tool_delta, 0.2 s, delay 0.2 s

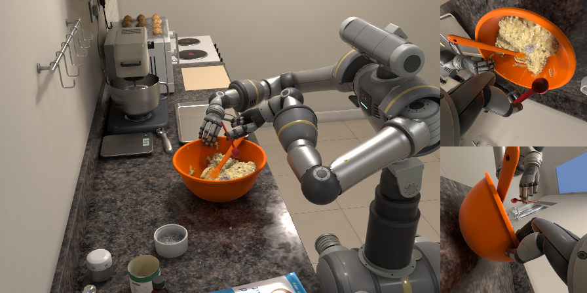R -55 751 1454, -36 71 -61, 21 -57 -79, 0, tips 13 30 104, 17 41 105, 4 43 105, -11 47 102, -24 39 92. L 11 635 1280, -88 15 -45, 26 -64 -72, 8, tips 13 -28 105, 20 -48 105, 5 -49 105, -8 -36 47, -18 -35 43. Camera 1769, -1 46 89, 100 3 0

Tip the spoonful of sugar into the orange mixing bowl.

R500500500500500500500t503510497i500496498m500495497r500497499l501500500 L523525509518530498492t502488496i499507498m500505498r500500500l500500500
